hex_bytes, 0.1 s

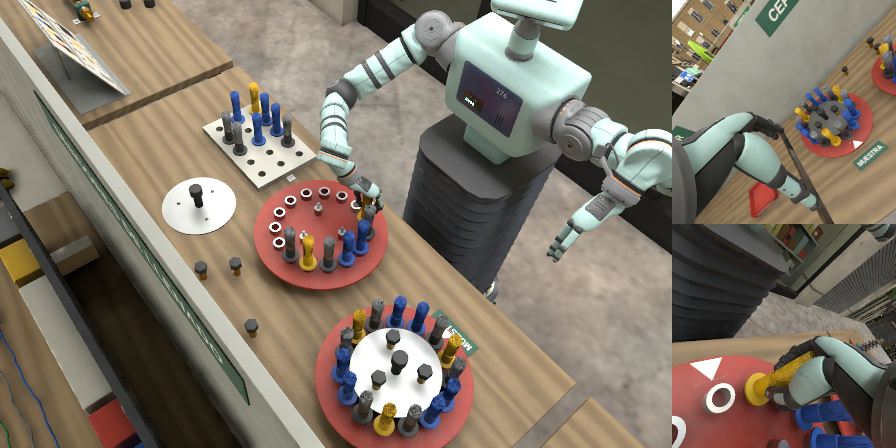R 135 1169 927, 0 100 0, 93 0 -36, 21, tips 13 23 104, 20 55 105, 5 56 105. L 473 831 591, 0 100 0, 78 0 63, 81, tips 13 10 103, 18 -89 104, 3 -90 105. Base. Camera 1291, 4 80 59, 100 -4 0

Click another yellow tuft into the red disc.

7FD800743800800800B3E8017E980080281380180081F8038007FB802800800800000800800800800800800800800800800800800
